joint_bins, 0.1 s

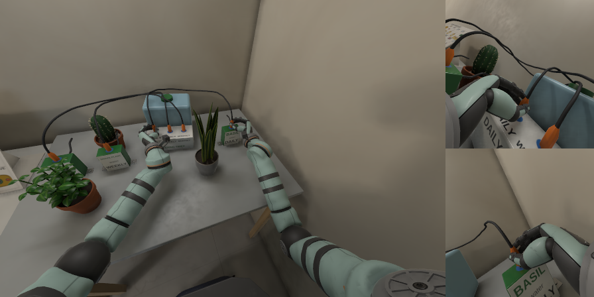R joints 34 12 7 93 12 -30 86, 694 -240 120, 78 59 -21, 63 -75 21, 8, tips 16 32 103, 21 53 105, 5 51 104. L joints 54 8 -26 64 -43 -58 172, 750 95 99, 92 -36 -17, -39 -90 -20, 9, tips 15 -32 103, 20 -53 106, 5 -53 104. Torso joints 164. Base. Head -16 34. Camera 194 -25 518, 65 -23 -72, -27 -96 6

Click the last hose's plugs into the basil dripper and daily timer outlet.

128 128 128 128 128 128 128 0 128 128 128 128 128 128 128 128 128 128 128 128 128 128 128 128 0 128 128 128 128 128 128 128 128 128 128 128 128 128 128 128
